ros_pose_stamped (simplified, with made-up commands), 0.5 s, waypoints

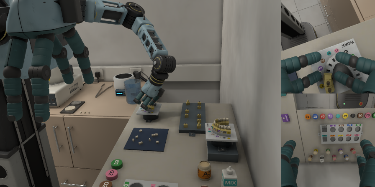R 341 -359 375, 0 0 -100, 0 100 0, 112, tips 19 -66 131, 19 66 131, -19 66 131, -19 -66 131. L 299 286 57, -46 15 -87, 34 94 -2, 20, tips 19 18 109, 19 -18 109, -19 -18 109, -19 18 109. Base. Camera 541 -655 489, -24 90 -36, 97 23 -8
right_pose: {position: {x: 0.3411, y: -0.3594, z: 0.3747}, orientation: {x: -0.001, y: -1.000, z: -0.001, w: 0.001}}
right_gripper: {position: 0.1117}
right_thumb: {thumb_x: 0.0186, thumb_y: -0.0659, thumb_z: 0.1311}
right_index: {index_x: 0.0186, index_y: 0.0657, index_z: 0.1312}
right_middle: {middle_x: -0.0186, middle_y: 0.0657, middle_z: 0.1312}
right_ring: {ring_x: -0.0186, ring_y: -0.0658, ring_z: 0.1312}
left_pose: {position: {x: 0.2989, y: 0.2860, z: 0.0567}, orientation: {x: -0.170, y: -0.953, z: -0.036, w: 0.249}}
left_gripper: {position: 0.0200}
left_thumb: {thumb_x: 0.0186, thumb_y: 0.0184, thumb_z: 0.1093}
left_index: {index_x: 0.0186, index_y: -0.0178, index_z: 0.1093}
left_middle: {middle_x: -0.0186, middle_y: -0.0183, middle_z: 0.1089}
left_ring: {ring_x: -0.0186, ring_y: 0.0183, ring_z: 0.1088}
base: {forward: 0.0000, left: 0.0000, turn_left: 0.000}

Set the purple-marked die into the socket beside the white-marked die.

right_thumb: {thumb_x: 0.0186, thumb_y: -0.0658, thumb_z: 0.1312}
right_ring: {ring_x: -0.0186, ring_y: -0.0657, ring_z: 0.1312}
left_pose: {position: {x: 0.2996, y: 0.2870, z: 0.0760}, orientation: {x: -0.179, y: -0.951, z: -0.038, w: 0.249}}
left_gripper: {position: 0.0203}
left_thumb: {thumb_x: 0.0186, thumb_y: 0.0186, thumb_z: 0.1093}
left_index: {index_x: 0.0186, index_y: -0.0180, index_z: 0.1092}
left_middle: {middle_x: -0.0186, middle_y: -0.0185, middle_z: 0.1088}
left_ring: {ring_x: -0.0186, ring_y: 0.0190, ring_z: 0.1086}
base: {forward: -0.0001, left: 0.0002, turn_left: 0.000}
